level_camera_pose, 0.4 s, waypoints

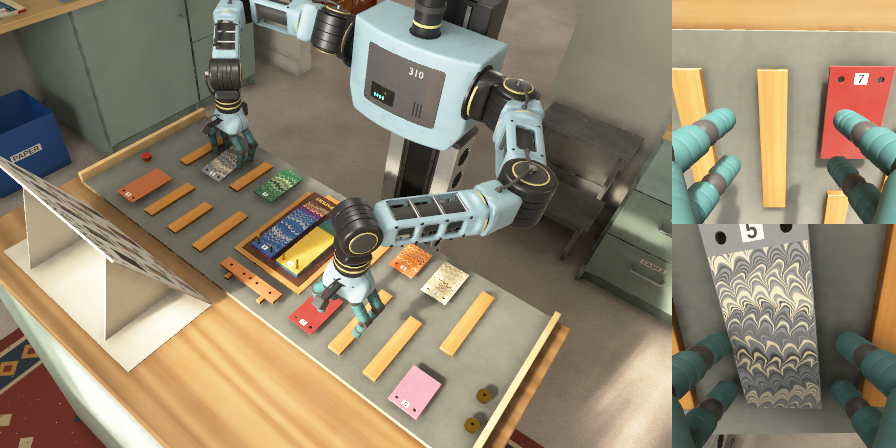R -207 832 1053, 0 100 0, -78 0 63, 68, tips 19 -42 131, 19 42 131, -19 42 131, -19 -42 131. L 66 779 545, 0 100 0, -78 0 62, 63, tips 19 40 131, 19 -39 131, -19 -39 131, -19 39 131. Base. Camera 862, 5 71 70, 100 -6 0
R448708513500600500422500563068t500500500i500500500m500500500r500500500 L517695386500600500422500562063t500500500i500500500m500500500r500500500 B500500500

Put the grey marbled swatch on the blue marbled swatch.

R445703506500600500421500561067r500501500
